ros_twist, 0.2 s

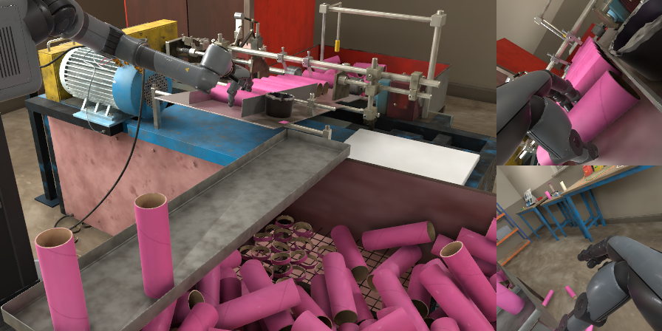R 369 -331 372, 76 47 -45, 49 -87 -8, 96, tips 17 -13 122, 29 106 123, 6 107 125, -18 107 121. L 232 722 287, -29 23 -93, 7 -96 -26, 57, tips 16 -8 124, 27 -81 125, 6 -82 125, -16 -81 121. Base. Camera 1272 -493 847, -57 69 -45, 77 63 -1

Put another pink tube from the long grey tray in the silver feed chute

right_twist: {linear: {x: 0.000, y: 0.000, z: 0.000}, angular: {x: 0.00, y: 0.00, z: 0.00}}
right_gripper: {position: 0.096}
right_thumb: {thumb_x: 0.000, thumb_y: 0.000, thumb_z: 0.000}
right_index: {index_x: 0.000, index_y: 0.000, index_z: 0.000}
right_middle: {middle_x: 0.000, middle_y: 0.000, middle_z: 0.000}
right_ring: {ring_x: 0.000, ring_y: 0.000, ring_z: 0.000}
left_twist: {linear: {x: 0.000, y: 0.000, z: 0.000}, angular: {x: 0.00, y: 0.00, z: 0.00}}
left_gripper: {position: 0.068}
left_thumb: {thumb_x: 0.000, thumb_y: 0.005, thumb_z: 0.000}
left_index: {index_x: 0.000, index_y: 0.000, index_z: 0.000}
left_middle: {middle_x: 0.000, middle_y: 0.000, middle_z: 0.000}
left_ring: {ring_x: 0.000, ring_y: 0.000, ring_z: 0.000}
cmd_vel: {linear: {x: 0.000, y: 0.000}, angular: {z: 0.00}}
